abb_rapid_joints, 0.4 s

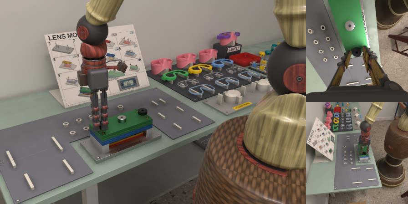R joints 6 13 38 97 0 32 -54, 537 -55 105, 0 0 -100, -74 67 0, 39. Torso joints 239. Base. Camera 108 604 573, 32 -83 -46, -93 -38 4
MoveAbsJ [6.1,12.8,38.1,96.7,-0.5,32.3,-53.5], vmax, fine, tool0;
g_MoveTo 38.9;
Set_torso [238.6];
Set_base [0.0,0.0,0.0];

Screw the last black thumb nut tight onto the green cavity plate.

MoveAbsJ [6.4,12.7,38.0,97.0,0.2,32.2,-105.3], vmax, fine, tool0;
Set_base [0.1,0.0,0.0];
